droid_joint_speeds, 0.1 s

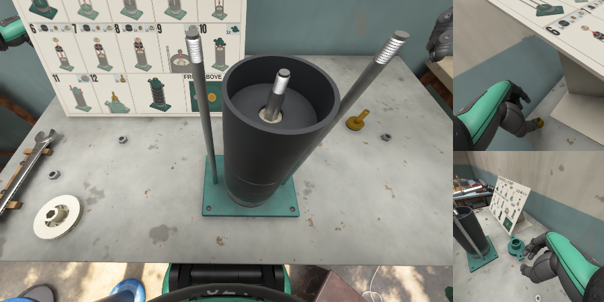R joints 37 67 18 111 117 -98 12, 402 -292 196, -30 45 -84, 82 57 0, 16, tips 16 31 124, 24 62 126, 6 63 125, -10 40 66, -21 39 60. L joints 62 64 -36 67 125 -51 -58, 670 412 49, 39 -36 -84, -72 45 -53, 24, tips 14 -20 124, 15 -73 126, 7 -43 74, -10 -40 65, -22 -40 59. Torso joints 147. Base. Head 0 45. Camera 187 0 326, 50 0 -86, 0 -100 0

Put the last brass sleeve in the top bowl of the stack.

[0.00, 0.00, 0.01, 0.01, 0.00, 0.00, 0.00, 0.83, 0.000, 0.000, 0.000, 0.000, 0.000, 0.000, 0.000, 0.000, 0.000, 0.000, 0.000, 0.000, 0.000, 0.000, 0.000, 0.13, 0.11, -0.21, 0.14, -0.26, 0.09, 0.94, 0.77, 0.000, 0.000, 0.000, 0.000, 0.000, 0.000, 0.000, 0.000, 0.000, 0.000, 0.000, 0.000, 0.008, 0.010, 0.006, 0.000, 0.000, 0.000, 0.00, 0.00, 0.00]
